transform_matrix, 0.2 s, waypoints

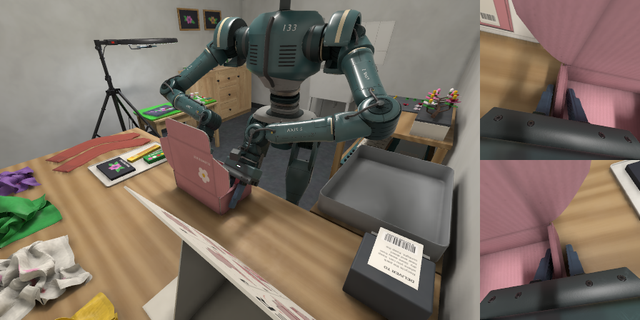R 468 -136 26, 62 -10 -78, -16 -99 0, 25. L 502 70 26, 60 -11 -79, -18 -98 0, 26. Base. Camera 886 371 450, -72 -48 -51, -55 84 -2
right matrix: 0.767 -0.161 0.621 0.468 -0.123 -0.987 -0.104 -0.136 0.629 0.004 -0.777 0.026; gripper: 0.025
left matrix: 0.779 -0.176 0.602 0.502 -0.140 -0.984 -0.107 0.070 0.612 -0.001 -0.791 0.026; gripper: 0.026
base: 0.000 0.000 0.000

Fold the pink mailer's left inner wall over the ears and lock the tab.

right matrix: 0.756 -0.158 0.636 0.460 -0.121 -0.987 -0.101 -0.141 0.644 0.000 -0.765 0.056; gripper: 0.065
left matrix: 0.751 -0.170 0.638 0.502 -0.178 -0.983 -0.052 0.070 0.636 -0.074 -0.768 0.056; gripper: 0.040
